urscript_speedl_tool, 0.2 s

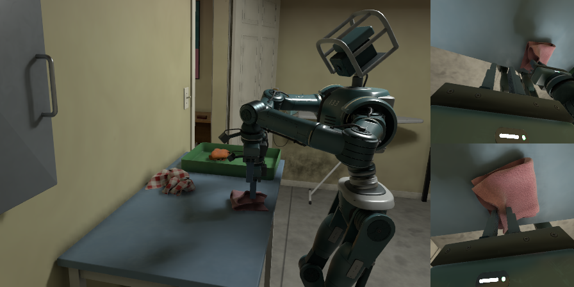R 147 506 1252, 1 99 11, 8 -11 99, 19. L 114 378 1082, 1 99 17, 8 -17 98, 26. Base. Camera 561, 0 25 97, 100 -2 0

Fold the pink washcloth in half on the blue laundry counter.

speedl(in_tool([0.000, -0.033, -0.005, -0.02, 0.00, 0.00]), a=5) # right
rq_move(175) # right
speedl(in_tool([0.000, 0.000, 0.000, 0.00, 0.00, 0.00]), a=5) # left
rq_move(195) # left
set_base([0.000, 0.000, 0.00])
